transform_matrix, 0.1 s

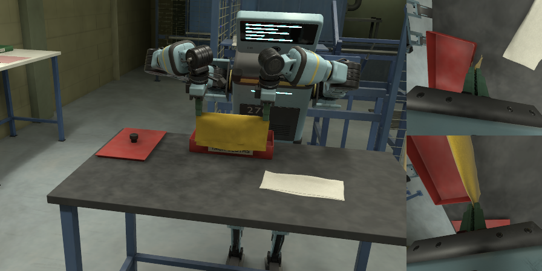R 491 -256 181, -23 -2 -97, 97 0 -23, 3. L 489 -16 182, -24 0 -97, 97 1 -24, 3. Base. Camera 1824 -28 578, -93 -14 -34, -17 99 4
right matrix: -0.004 0.974 -0.228 0.491 1.000 0.001 -0.017 -0.256 -0.016 -0.228 -0.973 0.181; gripper: 0.003
left matrix: -0.006 0.971 -0.238 0.489 1.000 0.007 0.004 -0.016 0.006 -0.238 -0.971 0.182; gripper: 0.003
base: 0.000 0.000 0.000

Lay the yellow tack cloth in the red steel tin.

right matrix: -0.005 0.972 -0.237 0.482 1.000 0.001 -0.017 -0.256 -0.016 -0.237 -0.971 0.171; gripper: 0.006
left matrix: -0.006 0.969 -0.247 0.481 1.000 0.007 0.004 -0.016 0.006 -0.247 -0.969 0.172; gripper: 0.000
